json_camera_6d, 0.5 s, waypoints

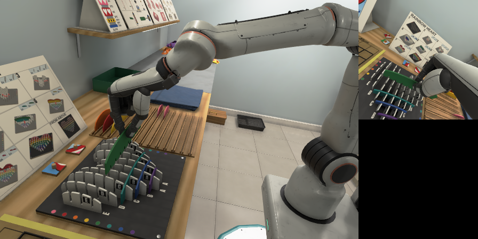R -144 30 602, -20 85 48, -94 -30 15, 0, tips 21 57 177, 23 76 178, 9 64 89, -14 61 80, -31 59 72. Base. Camera 1302, 12 -88 -46
{"arm": {"position": [-0.144, 0.030, 0.602], "rotation": [-0.270, 0.421, -0.866, -0.941, -0.304, 0.146], "gripper": 0.000, "thumb": [0.021, 0.057, 0.177], "index": [0.023, 0.076, 0.178], "middle": [0.009, 0.064, 0.089], "ring": [-0.014, 0.061, 0.080], "little": [-0.031, 0.059, 0.072]}, "base": [0.000, 0.000, 0.000]}

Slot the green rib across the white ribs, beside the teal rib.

{"arm": {"position": [-0.142, 0.059, 0.586], "rotation": [-0.262, 0.415, -0.871, -0.945, -0.295, 0.143], "gripper": 0.000, "thumb": [0.022, 0.071, 0.172], "index": [0.026, 0.062, 0.172], "middle": [0.009, 0.064, 0.089], "ring": [-0.015, 0.061, 0.080], "little": [-0.030, 0.059, 0.073]}, "base": [0.000, 0.000, 0.000]}
